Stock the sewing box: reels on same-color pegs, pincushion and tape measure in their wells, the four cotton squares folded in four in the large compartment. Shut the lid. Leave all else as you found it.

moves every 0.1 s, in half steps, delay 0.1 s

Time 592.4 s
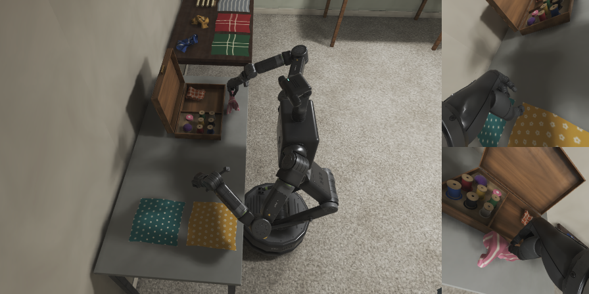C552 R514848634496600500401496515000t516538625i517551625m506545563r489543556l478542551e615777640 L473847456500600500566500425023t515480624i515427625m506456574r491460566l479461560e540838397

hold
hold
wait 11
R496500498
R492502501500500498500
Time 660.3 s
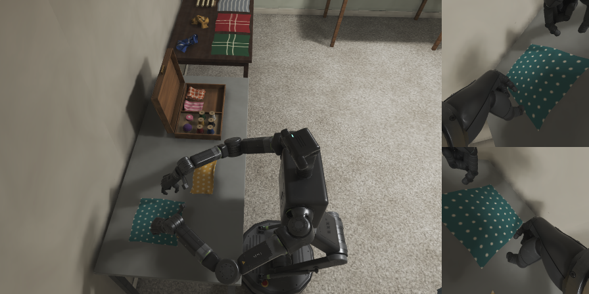C552 R425862453501600500402501480022t515521624i515573625m506544574r490540566l479539560e513828504 L421862400501600500590499456022t515479624i515427625m507456574r490460566l479461560e504815340

R475502474 L478500476
R487500485 L487500485
R495498494
hold
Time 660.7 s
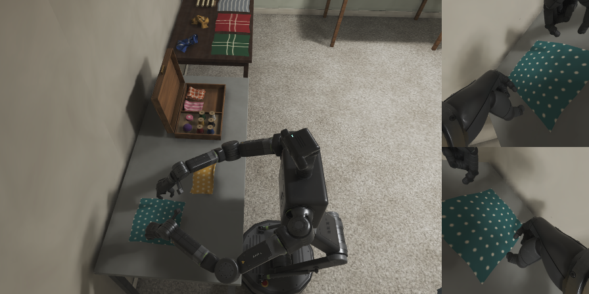C552 R422862450500600500402501480022t515521624i515573625m506544574r490540566l479539560e511826499 L418862397501600500590499456022t515479624i515427625m507456574r490460566l479461560e504815341

hold
hold
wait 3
R502496504 L504496502
L504496504
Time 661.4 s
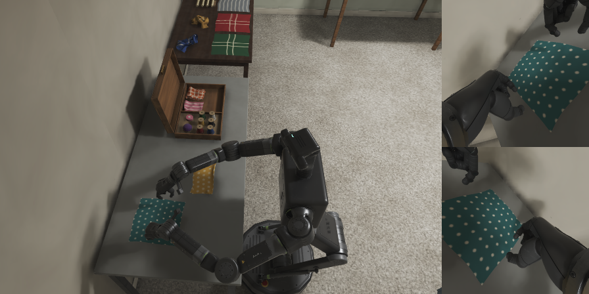C552 R422862451500600500402500480022t515521624i515573625m506544574r490540566l479539560e511826499 L419862397501600500590499456022t515479624i515427625m507456574r490460566l479461560e504815341

R502498504
R502498502500498500500
hold
hold
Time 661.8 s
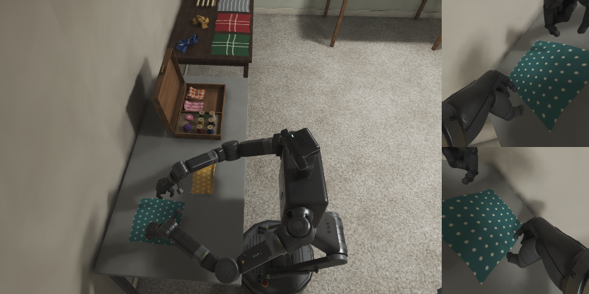C552 R422862451500600500402500479022t515521624i515573625m506544574r490540566l479539560e511826499 L419862398501600500590499456022t515479624i515427625m507456574r490460566l479461560e504815341

R500500502500502500500t501497500i500503500 L500500502t500503500i499497500
R498504502 L496504502500498500500
R492508503500504500500t500498500 L490510503500496500500i500498500
R488514505500506500500 L486514505500494500500
R485518507500508500500 L483516508500490502500
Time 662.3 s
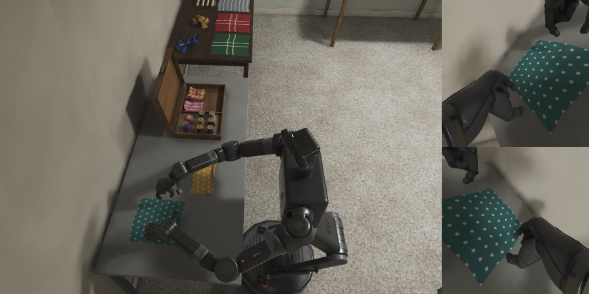C552 R421864451501600500402501481026t515519624i515575625m506544574r490540566l479539560e510826497 L417864398501600500591499458026t515481624i515425625m507456574r490460566l479461560e503815343

R482522506500508502500 L478518506500488502500
R482522506500508502500 L476520506500490502500
R483522508500508500500 L476522506500490500500
R483524508498508500500 L477522508500490500500
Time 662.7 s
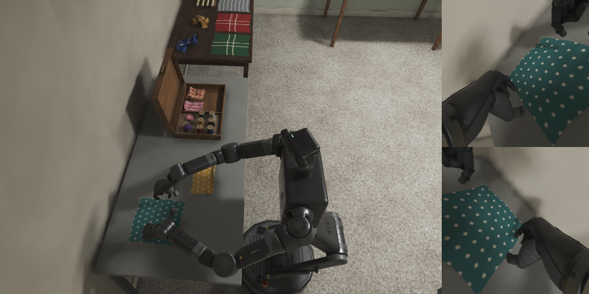C552 R416869452501600500401501488026t515519624i515576625m506544574r490540566l479539560e510825493 L411869399501600500594500466026t515482624i515425625m507456574r490460566l479461560e501817350

R484526506498506502500 L479524508498488502500
R490530503500504502500 L484528506498492502500
R494530503 L490532503500494502500
R498528502500502500500 L496532502
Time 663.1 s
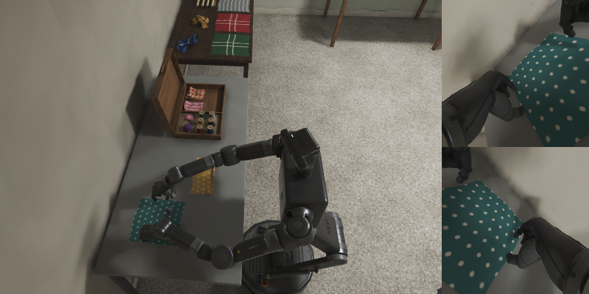C552 R413876453500600500400500491026t515519624i515576625m506544574r490540566l479539560e509825489 L407875400500600500596500471026t515482624i515425625m507456574r490460566l479461560e500818356

R502524502 L502528500
R504518502 L502518502
R504510502 L502510500
hold
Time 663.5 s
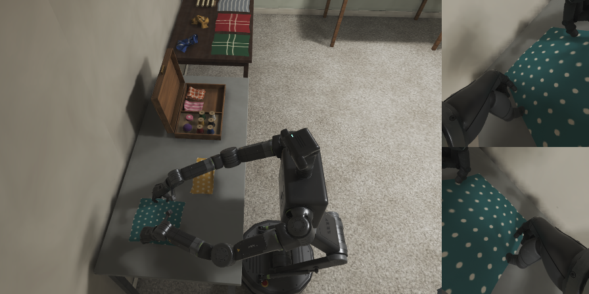C552 R413880453500600500400500491026t515519624i515576625m506544574r490540566l479539560e510827488 L407880400500600500596500472026t515482624i515425625m507456574r490460566l479461560e500821358

R502498502
hold
hold
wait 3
R502502500 L502500502
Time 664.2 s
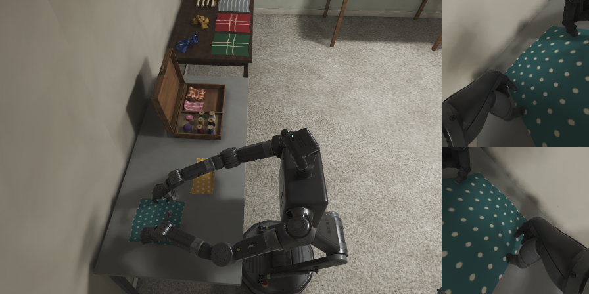C552 R413880453500600500400500491026t515519624i515576625m506544574r490540566l479539560e510827488 L407880400500600500596500472026t515482624i515425625m507456574r490460566l479461560e500821358

R502506500 L502504502
R504508500 L504506502
R504508502 L504506502
R504508502 L504506502
